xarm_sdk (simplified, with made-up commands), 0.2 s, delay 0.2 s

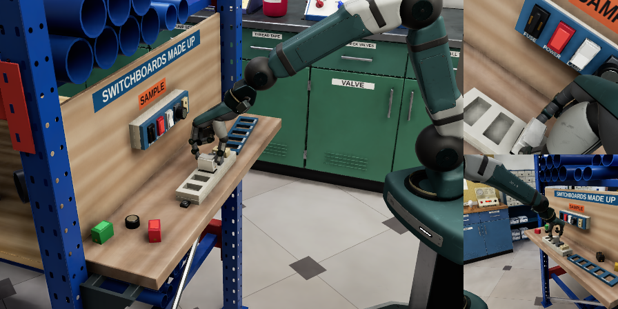R 566 -203 924, 14 17 -98, 76 -65 0, 21, tips 15 21 124, 14 70 125, 6 44 63. Base. Camera 909 936 1551, -30 -83 -47, -94 34 -1
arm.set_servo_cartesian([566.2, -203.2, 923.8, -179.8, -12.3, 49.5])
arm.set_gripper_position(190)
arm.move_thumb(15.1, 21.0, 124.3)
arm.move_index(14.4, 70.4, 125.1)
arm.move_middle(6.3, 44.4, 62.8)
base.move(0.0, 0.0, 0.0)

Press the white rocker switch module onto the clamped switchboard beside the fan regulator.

arm.set_servo_cartesian([567.2, -203.3, 913.9, -179.9, -10.5, 51.5])
arm.set_gripper_position(55)
arm.move_thumb(16.6, 42.4, 118.6)
arm.move_index(17.9, 50.0, 119.4)
arm.move_middle(6.3, 45.4, 62.8)
